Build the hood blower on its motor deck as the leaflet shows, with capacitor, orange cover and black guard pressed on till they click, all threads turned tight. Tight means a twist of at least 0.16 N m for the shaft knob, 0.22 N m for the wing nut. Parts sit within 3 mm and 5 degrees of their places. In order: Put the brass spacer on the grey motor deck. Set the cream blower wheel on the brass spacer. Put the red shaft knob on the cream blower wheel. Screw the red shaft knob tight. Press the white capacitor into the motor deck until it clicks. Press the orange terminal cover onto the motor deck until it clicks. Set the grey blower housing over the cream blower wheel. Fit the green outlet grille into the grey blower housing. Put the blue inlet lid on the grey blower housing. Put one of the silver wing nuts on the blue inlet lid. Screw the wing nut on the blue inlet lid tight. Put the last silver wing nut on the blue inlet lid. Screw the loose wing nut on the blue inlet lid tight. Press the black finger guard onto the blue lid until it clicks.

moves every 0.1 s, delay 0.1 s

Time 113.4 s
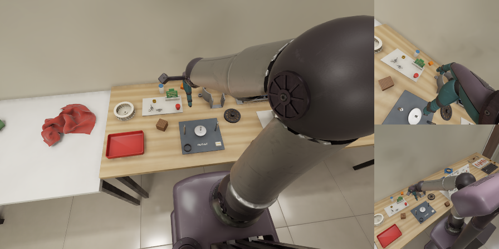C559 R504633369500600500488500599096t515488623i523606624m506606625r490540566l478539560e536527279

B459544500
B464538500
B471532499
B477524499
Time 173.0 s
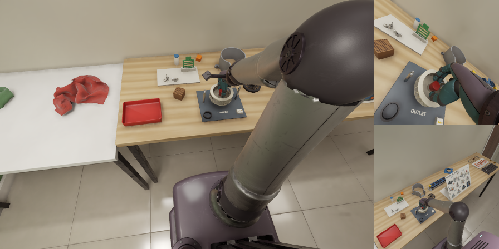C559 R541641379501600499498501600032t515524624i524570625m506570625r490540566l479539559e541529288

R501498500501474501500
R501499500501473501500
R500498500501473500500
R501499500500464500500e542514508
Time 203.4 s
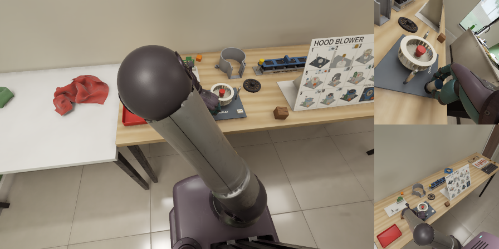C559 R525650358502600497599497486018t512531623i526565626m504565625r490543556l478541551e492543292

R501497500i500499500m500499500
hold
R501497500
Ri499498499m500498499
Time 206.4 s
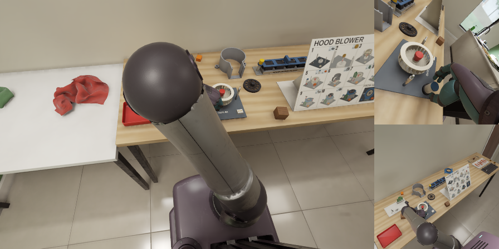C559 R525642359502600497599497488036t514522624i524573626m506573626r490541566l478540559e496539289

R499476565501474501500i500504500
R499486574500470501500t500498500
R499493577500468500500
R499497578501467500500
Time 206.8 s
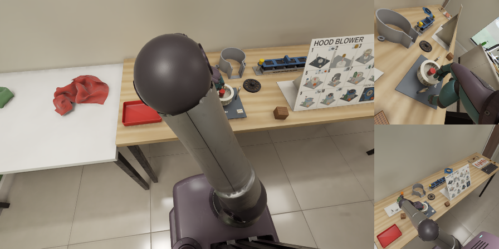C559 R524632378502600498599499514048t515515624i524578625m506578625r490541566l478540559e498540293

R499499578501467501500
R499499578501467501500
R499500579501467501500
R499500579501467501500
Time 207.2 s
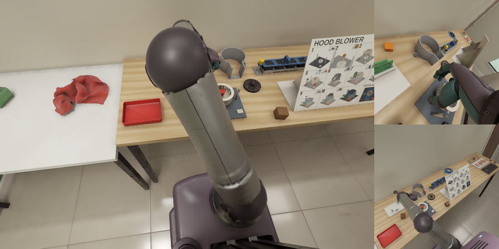C559 R524631403502600498587499549048t515515624i524578626m506578625r490541566l478540559e500545306

R498501579501467501500
R498503578501467502500
R498509576501468502500
R499517574501469502500
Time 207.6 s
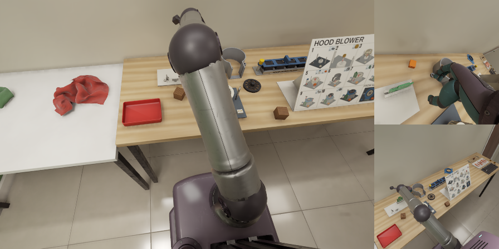C559 R523631429502600499563500577048t515515624i524578626m506578625r490541566l478540559e508552322

R500525563501474502500
R501532548501480501500
R501532529501488501500
R500527514501493501500
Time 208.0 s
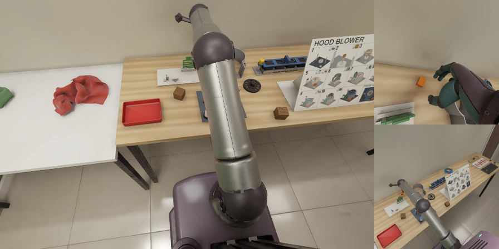C559 R522638451501600499537501593048t515515624i524578626m506579625r490541566l478540559e519566338

R499518505
hold
hold
hold
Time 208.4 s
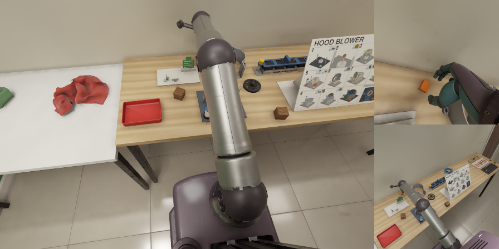C559 R522645455501600499531500595048t515515624i524578626m506579625r490541566l478540559e521572342

hold
hold
hold
hold
R500499499
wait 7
R498507501
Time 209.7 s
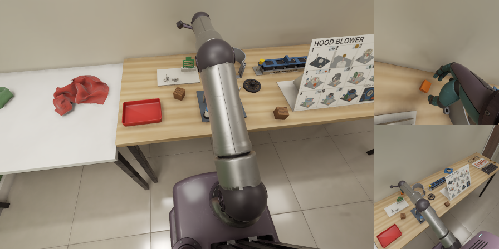C559 R522645455500600500531500595048t515515624i524578626m506579625r490541566l478540559e521572342

R496515504501501500500
R495523505
R495525505
R497521503
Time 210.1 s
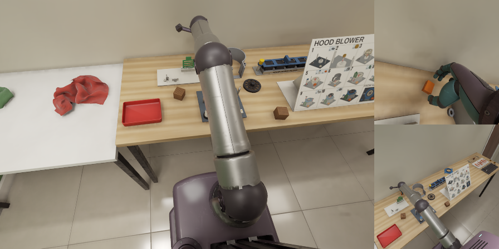C559 R521650457501600500532500595048t515515624i524578626m506579625r490541566l478540559e520575343

R499516500
R501509499
R501504499
hold
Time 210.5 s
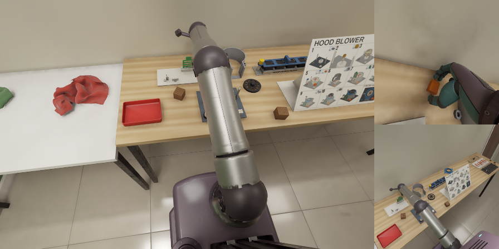C559 R520656457501600500532500595048t515515624i524578626m506579625r490541566l478540559e519578345

Rt500506500i500495500m500495500
Rt500511500m500489500
Rt500505500i500495500
Rt500504500i500494500m500496500
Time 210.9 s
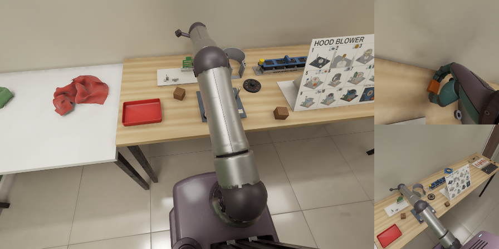C559 R520656457501600500532500595034t515523624i524573626m506570625r490541566l478540559e519579345

Rt500499500i500499500m500501500
Rt502521495i499491498m500492497r500500498l501500499
Rt504539484i498482494m500481492r500500497l501500497
Rt506547476i497475491m499475489
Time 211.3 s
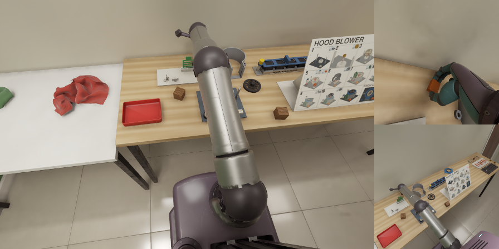C559 R520656457501600500532500595029t516526624i524570625m506569625r490541565l479540559e519579345

Rt504540481i497478492m499477490r500500497l501500497
R501496499t504536484i497479493m499479491r500500497
R501492499t502531488i498483495m500483494r500500497l500500498
R501486499500500501500t501523492i499487497m500487496r500500497l500500498
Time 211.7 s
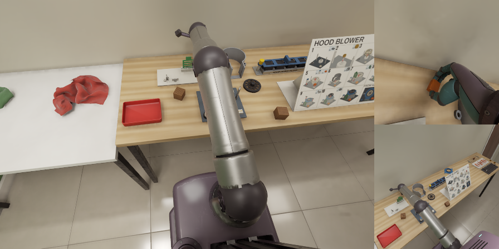C559 R520655457501600500532500595027t516527624i523569625m505568625r490540561l479540555e519578345

R501483499t500516495i500492498m501491497l500500498
R501483499t500511497i500494499m501493498r500501497l500501498
R500487499t499507498i500496499m500494498l500501498
R500492499t499507499r500501498
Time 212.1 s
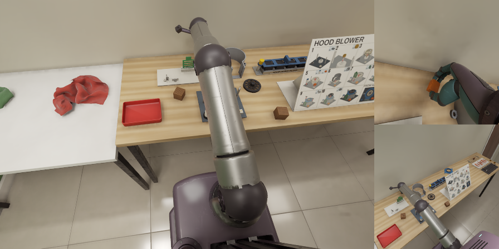C559 R520651457500600500532500595029t515525624i524569625m507569625r490541558l479540553e520577344

Rt500512498i499494499m499493498r499501498l500501499
Rt501520495i499491498m500490497
Rt502524493i499490498m500488496r500501499
Rt502522493
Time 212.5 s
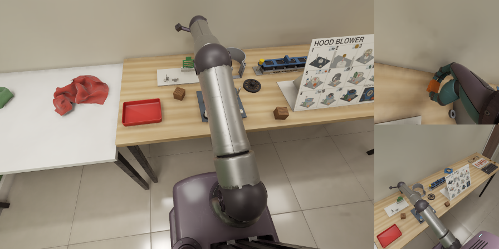C559 R520650457500600500532500595028t515525624i524569625m507568625r490542556l478542551e520576344

Rt502521494
R501494498t501518495i499492498m499490497r500501500
R501486498t501516496
R499474495500501500500t501514497i499493499m499491498
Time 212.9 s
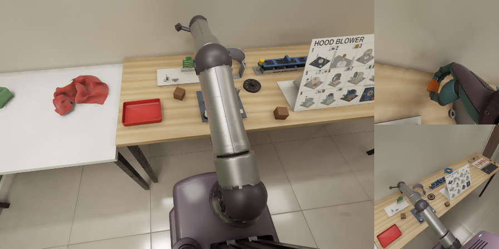C559 R520649457500600500532500595029t515525624i524569625m506568625r490543556l478542551e520576344

R497462490500503500500t501513497i499494499m500492498
R493454479500506500500t501512498i499495499
R489451466500510500500t501510498i500496499m500494498
R485457452500513500500t501508498i500497499m500495498
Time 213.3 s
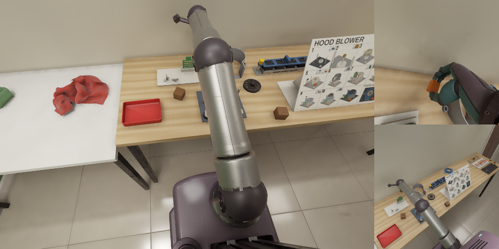C559 R518637453500600500535500593029t515524625i524569625m506568626r490543556l478542551e519570340

R481467442500516500500t500506499i500498500
R479478436500518500500t500505499i500499500m500496499r500499501l500500501
R478488433500519500500t500509498i499497499m500495498r500499502
R478495432499519499500t501510498r499500501
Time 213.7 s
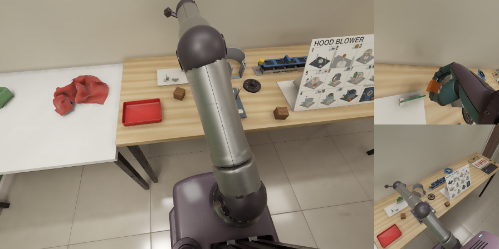C559 R512627435500600501552499586030t515523625i524569626m506568625r490542557l478542552e510555326

R478498431499520499500r499501499l500500499
R478500432499520500500t501513497i500495499m499493498
R478500433499519500500t501517496i500493499m499491497
R481500440499517500500t501518495
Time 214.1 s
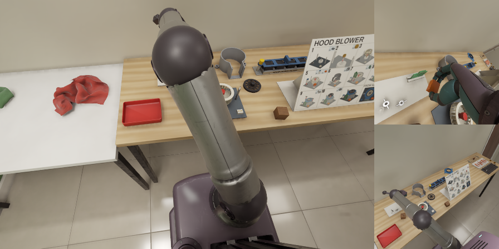C559 R504626414500600501569500572029t516524624i524569625m506568625r490543557l478542551e501546310

R484500449499514500500r500500499
R488500462500511499500t501516496
R492500474500508499500t500513497i499494499m500492498
R496500484i499495499m500493498
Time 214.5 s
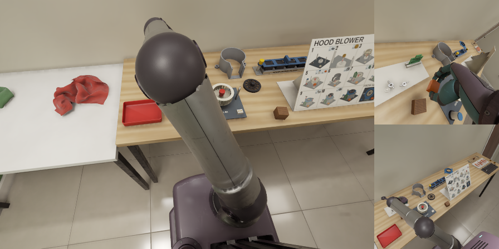C559 R499626398500600501580499561029t516525624i524569626m506568625r490543556l478542551e497542298

R498499492499502500500t500511498
Rt500510498i499496499m500494498
Rt500509498
Rt500508498i500497499
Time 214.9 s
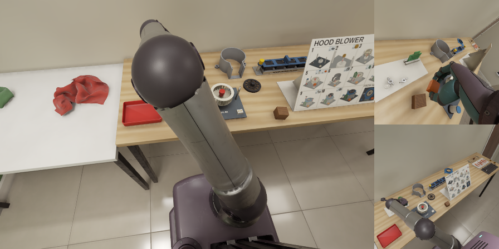C559 R498626395500600500581500558029t515524624i524569626m506568625r490543556l478542551e496542296

Rm500495498
Rt500510498m500494498 B500499500
Rt500514497i499495499m499493497 B501495500
Rt501518496i499493499m499491497 B503486500
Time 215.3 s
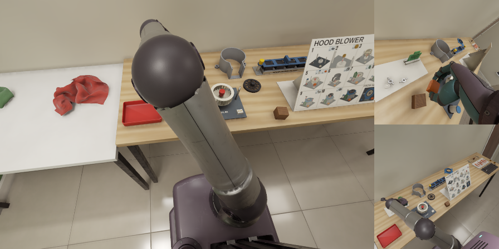C559 R498626395500600500581500558030t515524624i524569625m506568625r490543556l478542551e496542296

Ri499493498 B506475500
R504500500 B508463500
Rt501515496 B510454499
Rt500514497i500495499m500492497 B511446499
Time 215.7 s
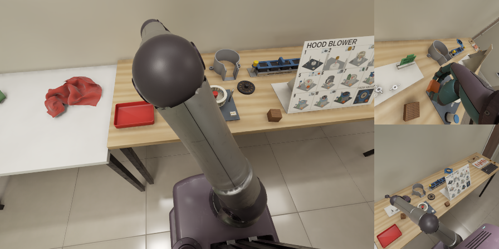C559 R499626395500600500581500558029t515525624i524569625m506568625r490543556l478542551e495542295

Rt500513497 B512441499
B513436500
B514433500
B515431500
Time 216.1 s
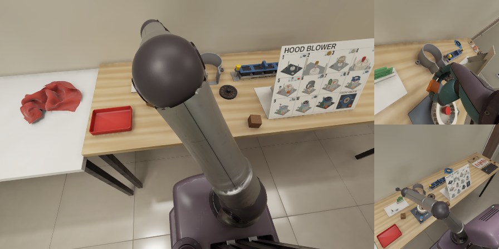C559 R498626395500600500581500558029t515524624i524569625m506568625r490543556l478542551e493542295

Rt500512497m500493498 B515431499
B515432499
B513436499
Rt501513497 B512441500
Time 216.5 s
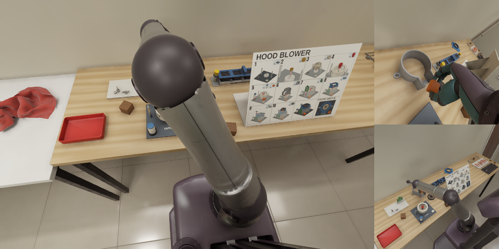C559 R498626395500600500581500558029t515524624i524569625m506568625r490543556l478542551e493542295

B511448500
Rt501514497m500492497 B510456500
B507466499
B505476499
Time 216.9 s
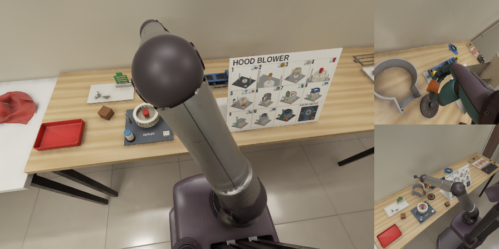C559 R498626395500600500581500558029t515524624i524569625m506568625r490543556l478542551e494542295

B503487500
hold
hold
hold
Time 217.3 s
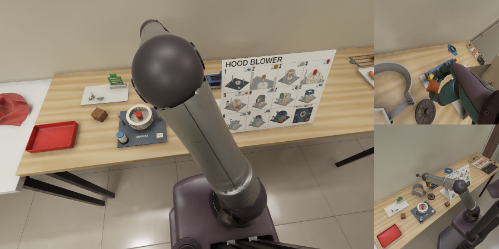C559 R498626395500600500581500558029t515524624i524569625m507568625r490543556l478542551e496542296

hold
hold
R499500490500502500500
R494500479500504500500
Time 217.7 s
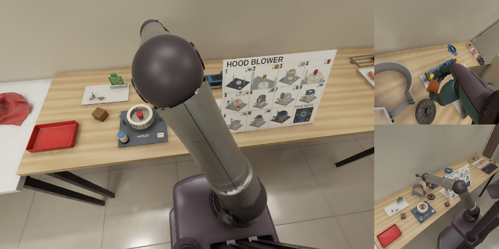C559 R498626395500600500581500558029t515524624i524569625m507568625r490543556l478542551e496542296

R488501462500508500500
R483501449500511500500
R479502437500514500500
R476502431499515500500
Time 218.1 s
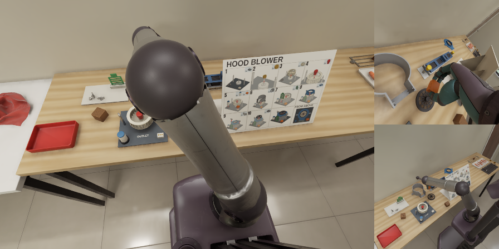C559 R494627383500600500586500551029t515524624i524569625m507568625r490543556l478542551e496540290

R476503427499516500500
R476504426499516500500
R476508425499517500500
R476513427499516500500
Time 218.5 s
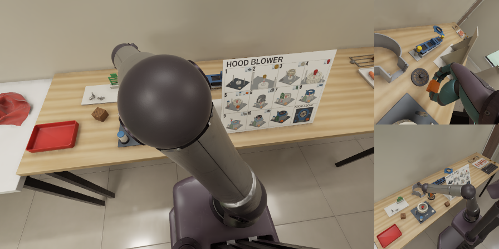C559 R485628360500600500594500535029t515524624i524569625m507568625r490543556l478542551e497537279

R477523431499515500500
R480532439499513500500
R485539454499510500500
R491540470499507500500
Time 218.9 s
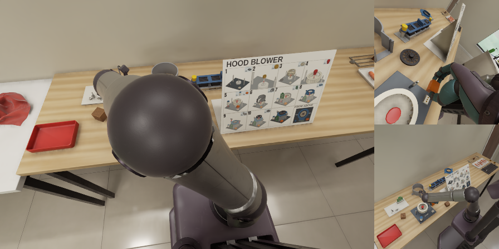C559 R477637336500600499598500517029t515524624i524569625m507568625r490543556l478542551e495537271

R496533484
R499523493
R500512497
R501505499
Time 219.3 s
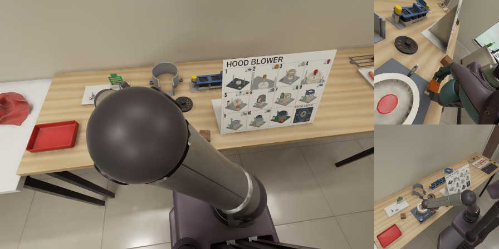C559 R476646332500600499599500514029t515524624i524569625m507568625r490543556l478542551e491539271

hold
hold
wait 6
R500505499
R500510499500500499500
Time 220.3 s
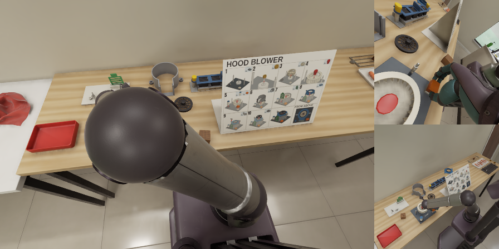C559 R476647332500600499599500514029t515524624i524569625m507568625r490543556l478542551e490540271

R500512499
R500511500
R500508500
R501507499
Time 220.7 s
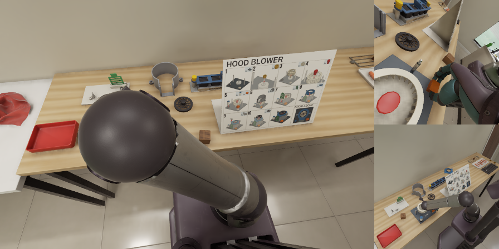C559 R475651332501600499599499514029t515524624i524569625m507568625r490543556l478542551e487542272

R501505499
Rt502514497
hold
hold
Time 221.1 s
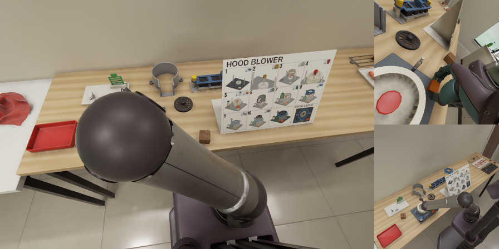C559 R475653332501600499599499514029t516524624i524569625m507568625r490543556l478542551e486543272

R501501499
R501503500t502519495i499493499m499489496
R501506500t504536486i498484496m499481492r500500501l501500501
R501508500t506551472i496475491m499473486
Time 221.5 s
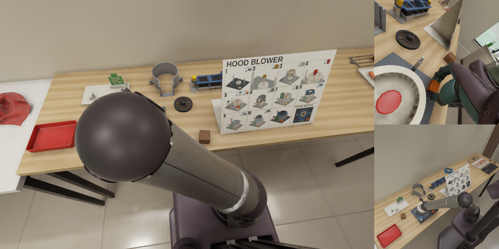C559 R475653332501600499599499514029t516525624i524569625m506568625r490543556l478542551e486543272

R501510499t507552470i496474490m499472485
R501513499t507552470i497473489r500500499
Rt507551471m502474488l500500499
R502512499499500500500t506548474i498474490m501476489
